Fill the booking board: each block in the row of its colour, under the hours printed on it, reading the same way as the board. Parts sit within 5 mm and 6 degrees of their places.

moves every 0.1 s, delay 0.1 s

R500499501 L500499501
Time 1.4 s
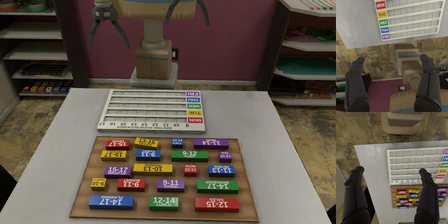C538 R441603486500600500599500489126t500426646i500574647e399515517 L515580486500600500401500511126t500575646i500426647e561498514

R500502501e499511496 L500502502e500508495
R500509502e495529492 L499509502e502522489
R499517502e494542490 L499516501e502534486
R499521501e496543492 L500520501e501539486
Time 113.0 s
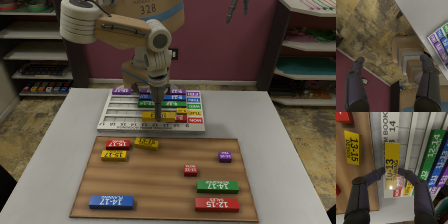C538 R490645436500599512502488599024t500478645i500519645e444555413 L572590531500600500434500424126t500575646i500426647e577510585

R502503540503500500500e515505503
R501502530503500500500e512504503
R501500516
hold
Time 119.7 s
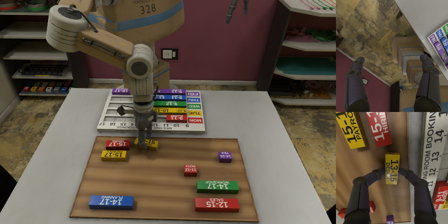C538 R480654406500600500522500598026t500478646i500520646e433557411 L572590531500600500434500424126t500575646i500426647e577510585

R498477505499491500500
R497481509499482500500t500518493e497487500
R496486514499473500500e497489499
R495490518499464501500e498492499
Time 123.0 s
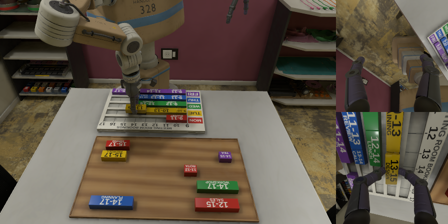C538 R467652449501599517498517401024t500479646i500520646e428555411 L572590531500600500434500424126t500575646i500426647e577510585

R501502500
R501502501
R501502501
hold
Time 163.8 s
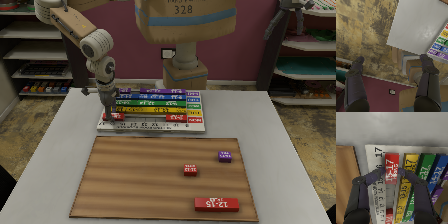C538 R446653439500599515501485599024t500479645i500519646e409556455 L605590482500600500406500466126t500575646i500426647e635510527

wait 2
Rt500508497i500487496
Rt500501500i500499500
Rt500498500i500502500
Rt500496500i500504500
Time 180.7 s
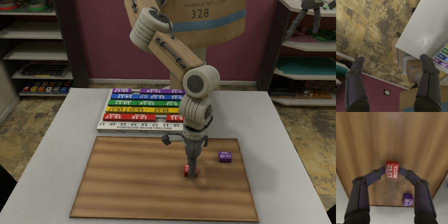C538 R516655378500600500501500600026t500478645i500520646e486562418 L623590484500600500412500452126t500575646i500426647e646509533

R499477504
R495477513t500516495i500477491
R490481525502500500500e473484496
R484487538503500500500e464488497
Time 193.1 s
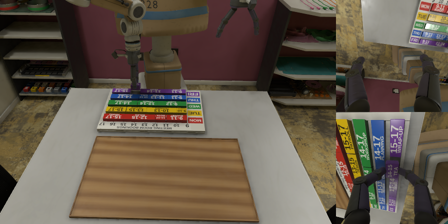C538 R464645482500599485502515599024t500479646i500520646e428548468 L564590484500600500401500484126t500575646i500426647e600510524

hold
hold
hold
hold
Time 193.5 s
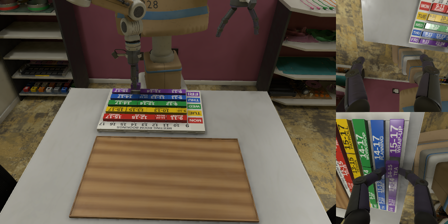C538 R464645483501599484502516599024t500479646i500520646e428548468 L563590485500600500401500483126t500575646i500426647e600510524

hold
hold
R497501503
R496504504500501500500
R497506503
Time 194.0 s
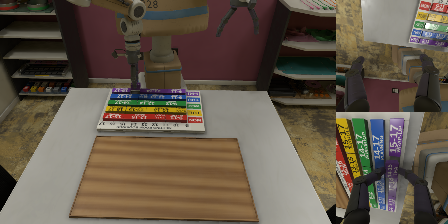C538 R463646483500599484502516599024t500479646i500520646e428549468 L563590485500600500401500483126t500575646i500426647e600510524

R498507501
R499507501
R499507501
R500507501
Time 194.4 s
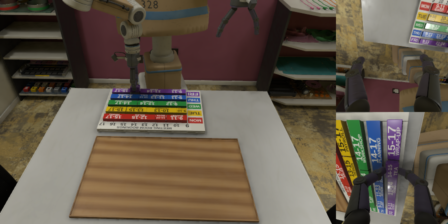C538 R463650483500599484503516599024t500479646i500520646e428552467 L563590485500600500401500483126t500575646i500426647e600510524

R499505501
R499503502
R499502503
R500502502
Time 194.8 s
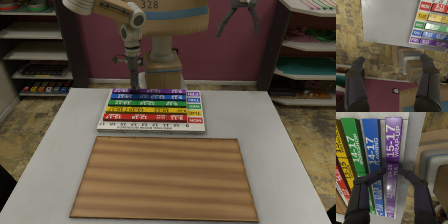C538 R463652484500599485503515599024t500479646i500520646e428554467 L563590485500600500401500483126t500575646i500426647e600510524

R500502501
R499501501
R499500501
hold
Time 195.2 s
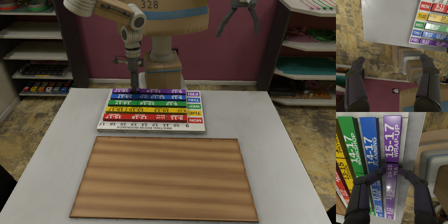C538 R463653484500599484503516599024t500479646i500520646e428555467 L563590485500600500401500483126t500575646i500426647e600510524

hold
Rt500513495i500481493
Rt500504498i500493498
Rt500499500i500501500
Rt500497500i500503500
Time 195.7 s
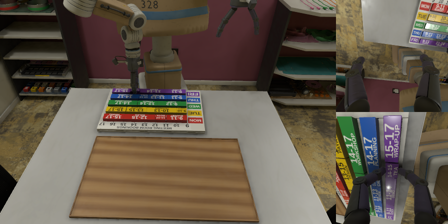C538 R463653484500599484503516599027t500478646i500521646e428555467 L563590485500600500401500483126t500575646i500426647e600510524

Rt500496500i500505500
Rt500496500
hold
hold
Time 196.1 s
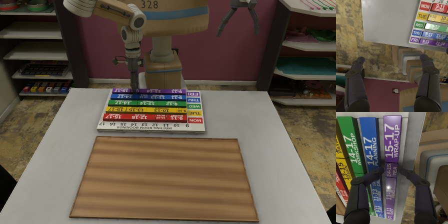C538 R463653484500599484503516599035t500474646i500525646e428555467 L563590485500600500401500483126t500575646i500426647e600510524

R499497501
R499488502
R500478503i500501500
R500470502
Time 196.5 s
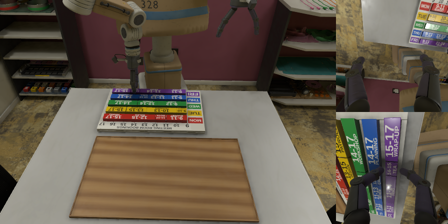C538 R463648484500599484503516599036t500473646i500526646e428551467 L563590485500600500401500483126t500575646i500426647e600510524

R500469501
R499479500
Rt500499500
hold
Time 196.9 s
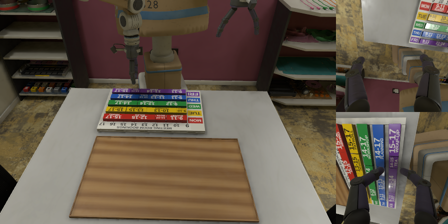C538 R463640484500599484503516599037t500473646i500526646e427544468 L563590485500600500401500483126t500575646i500426647e600510524

hold
R502482502505500500500t500494500i500507500
R505465503509500500500t500482500i500519500
R506457503510500500500t500471500i500529500e482467509
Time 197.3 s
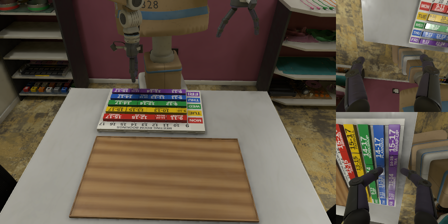C538 R464633485500600491503509600051t500466646i500533647e423538469 L563590485500600500401500483126t500575646i500426647e600510524

R505461502510500500500t500465500i500536500
R503476502t500471500i500532499
R501491501502500500500t500484500i500520499
Rt500493500
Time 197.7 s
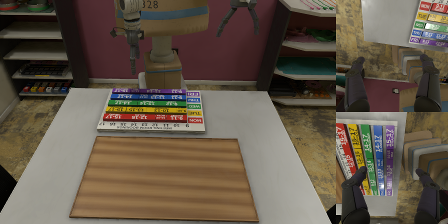C538 R465622485500600500503500600126t500428646i500573646e419530472 L563590485500600500401500483126t500575646i500426647e600510524

Rt500496499
Rt500498499
hold
R499500501
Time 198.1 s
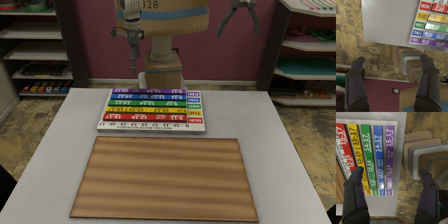C538 R465622485500600500503500600126t500425646i500574646e419530472 L563590485500600500401500483126t500575646i500426647e600510524

hold
R499499500
hold
R499499501
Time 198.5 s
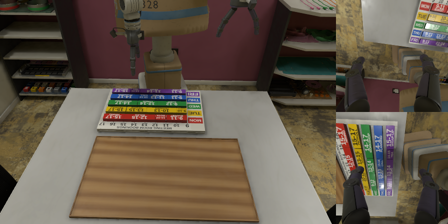C538 R465623485500600500503500600126t500425646i500574646e419531472 L563590485500600500401500483126t500575646i500426647e600510524

hold
hold
hold
hold
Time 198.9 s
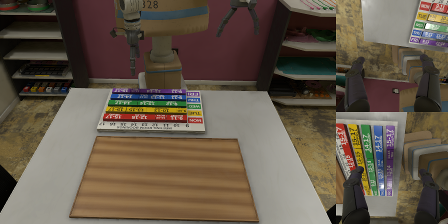C538 R465623485500600500503500600126t500425646i500574646e419531472 L563590485500600500401500483126t500575646i500426647e600510524

hold
hold
hold
hold
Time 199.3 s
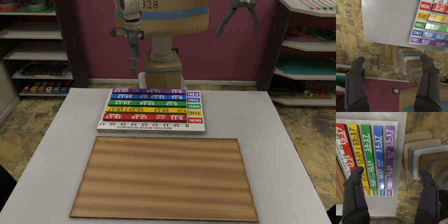C538 R465623485500600500503500600126t500425646i500574646e419531472 L563590485500600500401500483126t500575646i500426647e600510524

done
